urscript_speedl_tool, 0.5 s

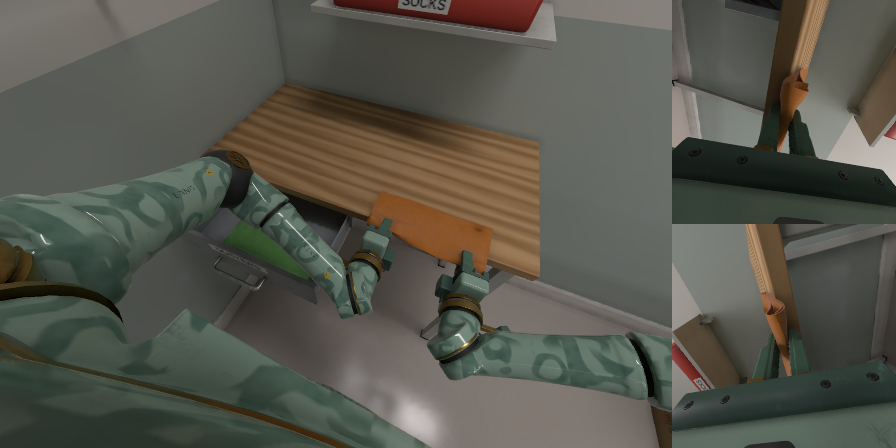R 277 495 259, 40 24 88, -11 97 -21, 14. L 117 495 345, 43 25 87, 10 -97 22, 13. Base. Head 26 54. Camera 1302, 0 81 58, 100 0 0

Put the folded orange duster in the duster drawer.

speedl(in_tool([-0.002, 0.007, -0.001, 0.00, 0.00, 0.00]), a=5) # right
rq_move(251) # right
speedl(in_tool([-0.001, -0.004, 0.001, 0.00, 0.00, 0.00]), a=5) # left
rq_move(238) # left
set_base([0.000, 0.000, 0.000])
set_head([0.00, 0.00])
